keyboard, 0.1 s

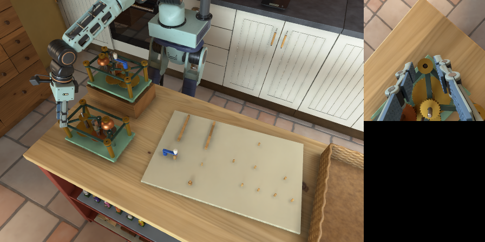R -453 741 615, -29 94 -18, -51 1 86, 37. Base. Camera 1703, 1 77 63, 100 -1 0

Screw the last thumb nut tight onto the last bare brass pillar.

> a1 q12
